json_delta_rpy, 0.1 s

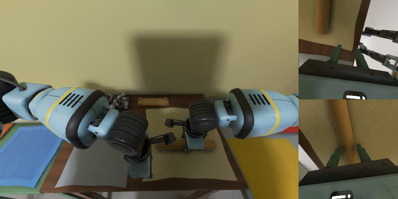R 416 -150 857, 8 0 -100, 100 0 8, 52. L 317 1 903, -1 -20 -98, -100 2 1, 43. Base. Head 0 45. Camera 186 0 1337, 71 0 -70, 0 -100 0

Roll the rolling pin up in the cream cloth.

{"right": {"position": {"x": -7.6, "y": -6.9, "z": 9.3}, "rotation": {"roll": 0.2, "pitch": 0.5, "yaw": 0.0}}, "left": {"position": {"x": -0.5, "y": -3.8, "z": -1.5}, "rotation": {"roll": 0.5, "pitch": -0.2, "yaw": 0.0}}}
